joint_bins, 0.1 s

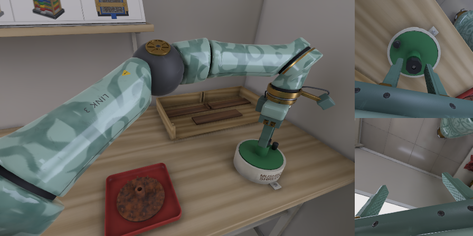R joints 125 15 64 106 18 127 6, 208 -580 1108, 0 0 -100, 0 100 0, 110. L joints 120 8 -109 56 -99 105 -81, 622 73 993, 1 0 -100, -100 5 -1, 44. Torso joints 240. Base. Head 37 33. Camera 181 53 1295, 67 50 -54, 60 -80 0

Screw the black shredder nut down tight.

128 128 128 128 128 128 128 255 134 125 127 123 130 136 122 102 128 128 128 128 128 128
